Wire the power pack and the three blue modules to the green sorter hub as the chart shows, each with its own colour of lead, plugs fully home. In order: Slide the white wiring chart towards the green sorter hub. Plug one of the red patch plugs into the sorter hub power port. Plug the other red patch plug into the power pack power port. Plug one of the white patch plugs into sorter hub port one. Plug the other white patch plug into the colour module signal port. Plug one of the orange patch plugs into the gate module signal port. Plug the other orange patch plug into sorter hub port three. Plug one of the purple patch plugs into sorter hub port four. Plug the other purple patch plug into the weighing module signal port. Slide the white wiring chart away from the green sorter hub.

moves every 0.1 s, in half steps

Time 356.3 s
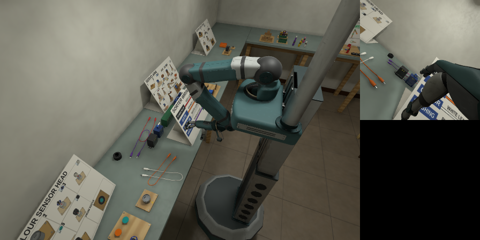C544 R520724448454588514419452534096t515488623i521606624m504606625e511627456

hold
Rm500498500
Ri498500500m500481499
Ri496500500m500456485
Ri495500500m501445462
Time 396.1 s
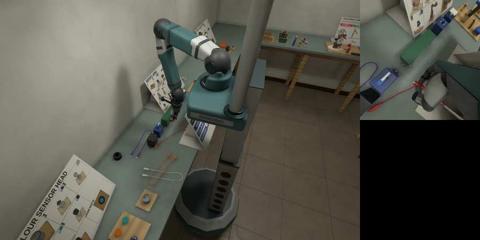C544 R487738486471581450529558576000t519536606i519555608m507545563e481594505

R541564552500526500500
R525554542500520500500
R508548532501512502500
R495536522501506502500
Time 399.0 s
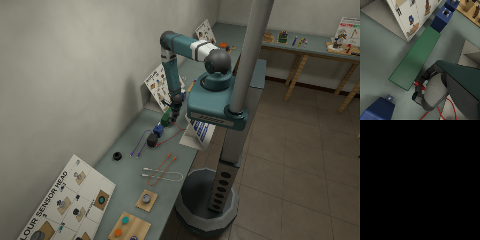C544 R483755499463581455538557573000t519536606i519555608m507545563e486609510

R491498505500496500500
R485498507
R479498509
R478500511501498502500
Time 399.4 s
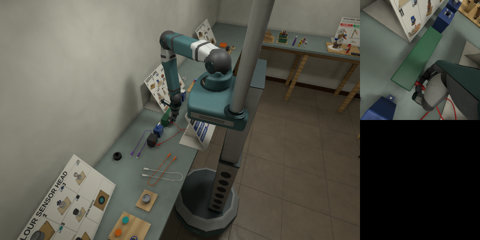C544 R482755500464581454538558573000t518536605i519555608m507545563e485608510

R478500511
R482500510t503520487i505480485
R494500505
R500500503
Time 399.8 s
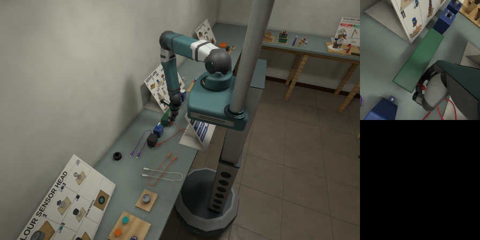C544 R481755500463581455537557573000t518536605i519555608m507545563e485609510

R500500503
hold
R498500501500500500500
hold
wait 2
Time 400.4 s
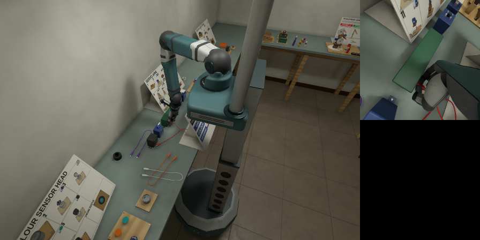C544 R481755500463581455537557573000t518536605i519555608m507545563e485609510

hold
R500500500
R503500500
hold
R504500499
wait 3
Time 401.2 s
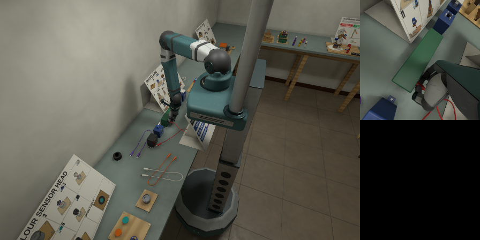C544 R481755500464582455537557574000t519536606i519555608m507545563e485609510

Rt500511494i502489494
Rt499500500i500499500
Rt500498500i499502500
Rt500496501i498503499
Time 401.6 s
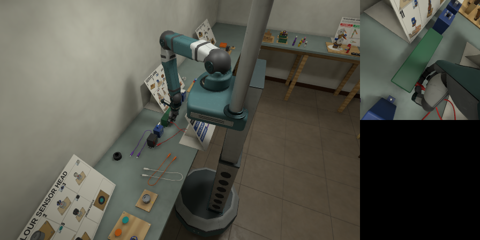C544 R482755500464581455537557573002t519534606i519557609m507545563e485609510

Rt499492500i498509499m500499503
Rt498491500i498510499m500499507
Rt499497500i499507500m500498507
Ri500502500m500500506
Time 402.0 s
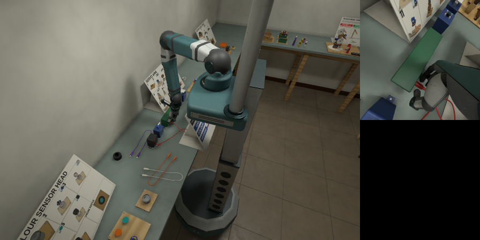C544 R482755500464581455537557573014t518526606i517567607m507543569e485609510

R504494502500502500500i500499500m500500505
R511486507500506500500t500501500
R516474507500508500500
R524464501500506500500
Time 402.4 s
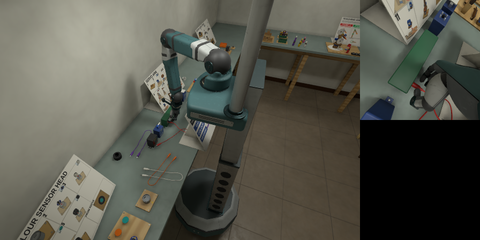C544 R484752501462581456539557572012t518528607i517566607m507543574e487606512

R526462497500506500500
R522468495
R513480494500502500500
hold
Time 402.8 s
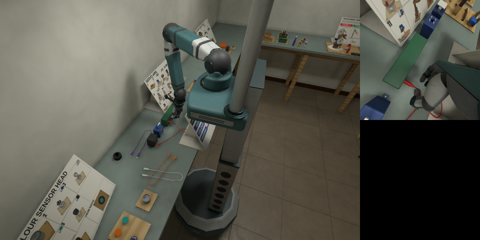C544 R488745500461581457541557571012t518528607i517566607m507543574e490600513

hold
hold
hold
hold
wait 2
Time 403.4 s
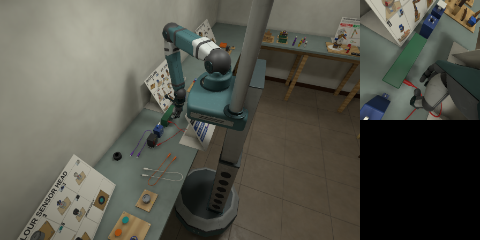C544 R488745500461581457542557571012t518528607i517566607m507543574e490600513

R509480505500502500500
R519456510
R530428517499504498500
R536408522499504498500
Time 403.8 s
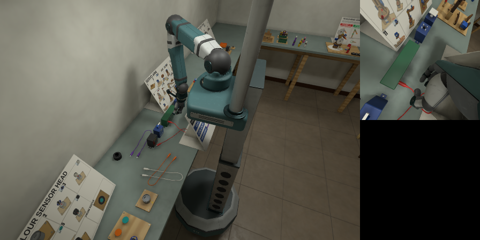C544 R493734503460582458544557570012t518528607i517566607m507543574e494591515

R542394525499504498500
R546388524497504497500
R547384526497504497500
R547386526497506497500
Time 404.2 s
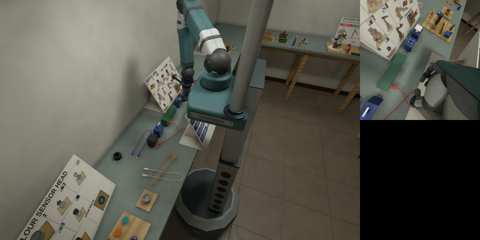C544 R502710508460582459547556568012t518528607i517566607m507543574e509566513

R551386527497506497500
R557392528499510498500
R574406532500520500500
R593424534500532500500
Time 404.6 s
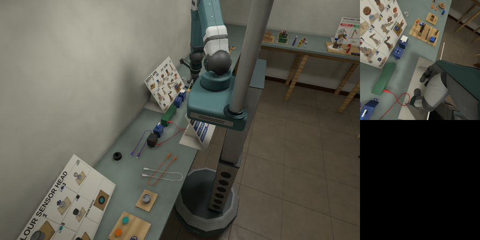C544 R516689515456583465555556562012t518528607i517566607m507543574e526544501

R608454530500540500500
R615484519503544500500
R604526494503540500500
R589560470500532500500
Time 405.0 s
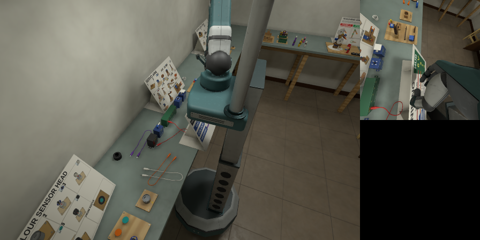C544 R537689517448583480571555544012t518528607i517566607m507543574e543541499

R577584452497526500500
R569594442499524498500
R562594440500524500500
R553584445500522500500
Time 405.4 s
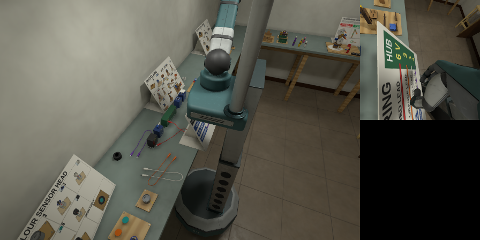C544 R550707506445583488577556530012t518528607i517566607m507543574e560559513

R541562458500518500500
R530542470500512500500
R516522484500506500500
hold
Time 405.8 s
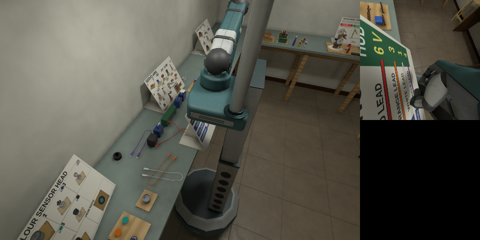C544 R555715501444583492580556524012t518528607i517566607m507543574e571571516

R503500497
hold
hold
R500500500 B497500505
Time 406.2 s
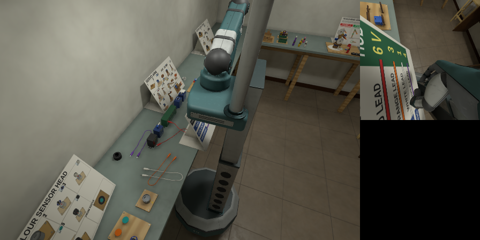C544 R555715501444583492580556524012t518528607i517566607m507543574e572571516

B492500514
B485500524
B479499533
B473499542
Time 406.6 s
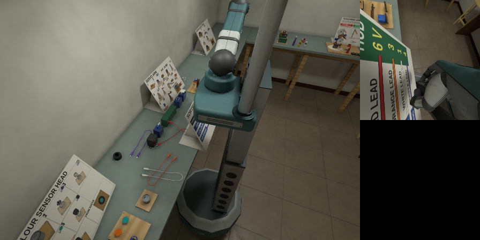C544 R557715499445583488577556530012t518528607i517566607m507543574e572571515

R500500500 B469499549
B464498557
B459498565
B455497570
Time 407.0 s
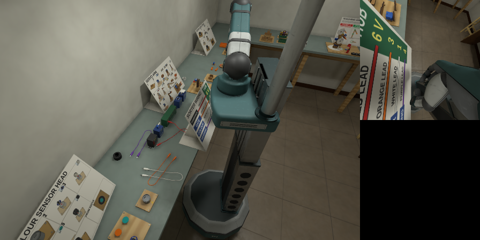C544 R562715494448583478571556543012t518528607i517566607m507543574e574571513

B453497575
B451496579
R498500501 B449496581
B448496582
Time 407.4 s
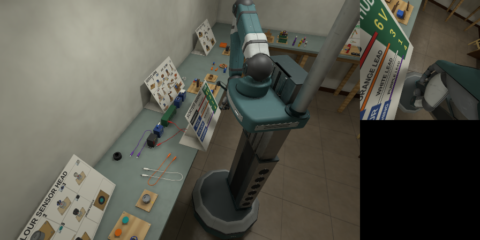C544 R570715489455583467559556559012t518528607i517566607m507543574e576571511

B448496581
B449496581
B451496578
B453496574
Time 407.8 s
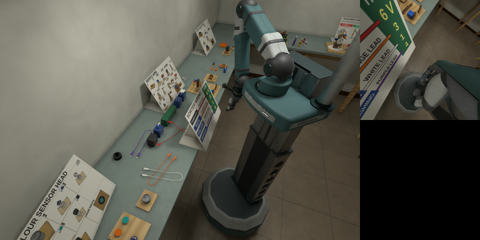C544 R579715486464583457543556571012t518528607i517566607m507543574e580571509

B456497568
B460497562
B465498556
B469498549
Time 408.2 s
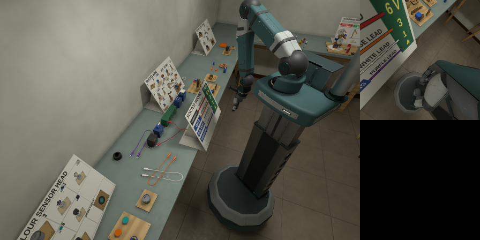C544 R586715486472583451529556578012t518528607i517566607m507543574e583571508

B475498540
B480499531
B486499521
R498500499 B492499513
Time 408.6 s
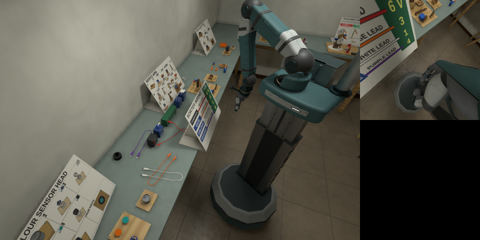C544 R590715486477583449523556580012t518528607i517566607m507543574e585571508

hold
hold
R500500500
hold
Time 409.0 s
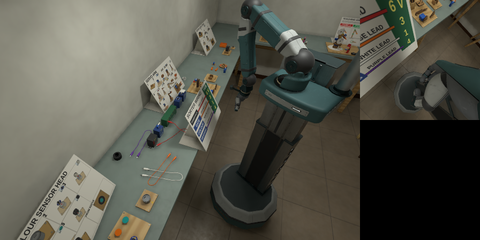C544 R589715486477583449523556580012t518528607i517566607m507543574e586571508

hold
hold
hold
B502500501
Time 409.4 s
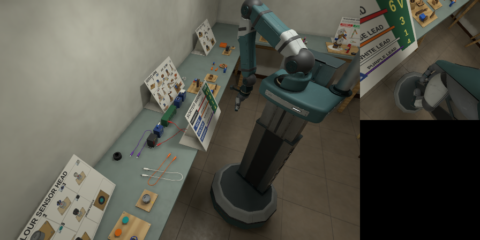C544 R589715486477583449522556580012t518528607i517566607m507543574e585571508

B509500505
B519500513
B530501524
B540502534
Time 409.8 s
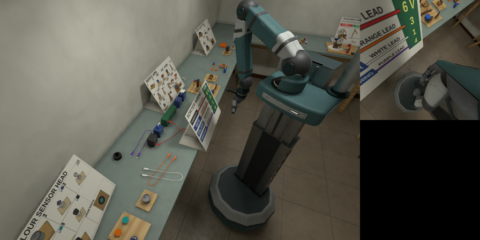C544 R581715479479583448519556581012t518528607i517566607m507543574e578571502

B549502538
B557503541
R499500497 B562503545
B566504547
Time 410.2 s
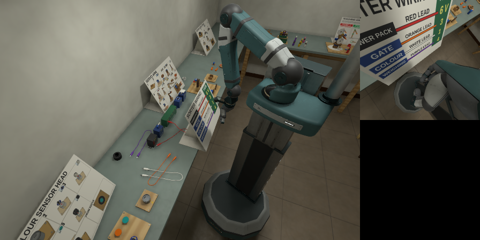C544 R560715456485583446510556582012t518528607i517566607m507543574e555571480

B568504548
B569504547
B568504545
B565504543
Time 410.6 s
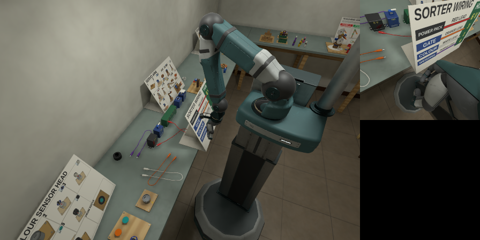C544 R538715425493583444498556583012t518528607i517566607m507543574e531571449

B560503538
B552503532
B544502528
B535502522
